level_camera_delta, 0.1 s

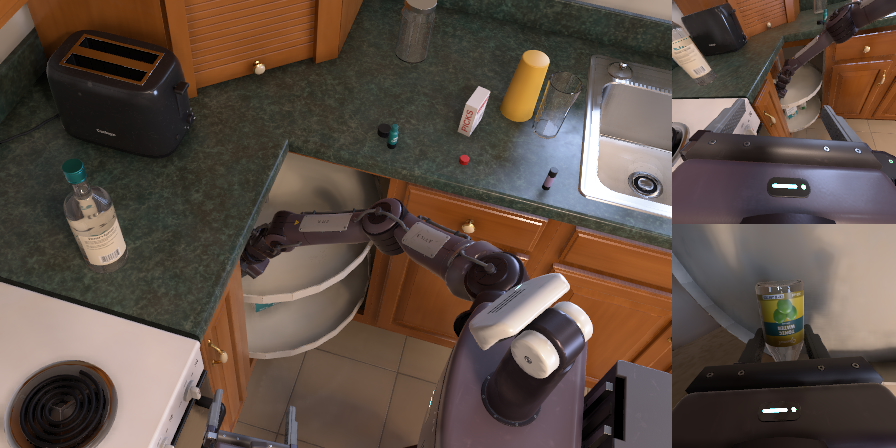R -189 1456 924, -53 84 15, 76 55 -34, 53. L -65 1032 394, 0 31 95, 95 29 -10, 110. Camera 1494, 5 80 59, 100 -6 0

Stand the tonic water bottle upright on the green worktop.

R508488506501500500490 L500500500500500500500
